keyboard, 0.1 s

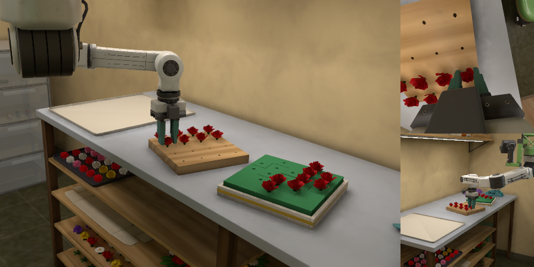R -80 431 1158, 0 100 0, -89 0 -46, 30. Base. Camera 484, 1 33 94, 100 -4 0

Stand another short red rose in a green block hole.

> x3
